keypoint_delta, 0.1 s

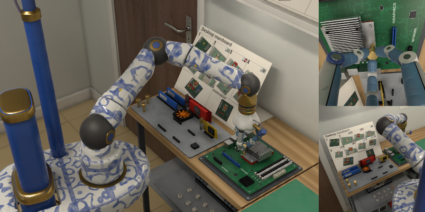R 260 1138 1370, 1 100 0, -100 1 3, 14, tips 0 -14 146, 14 7 146, -13 8 147. Base. Camera 1212, -2 57 82, 100 4 0

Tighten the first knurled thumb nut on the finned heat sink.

R500498498485501498514501501t500509496i488496493m512494493 B500500500
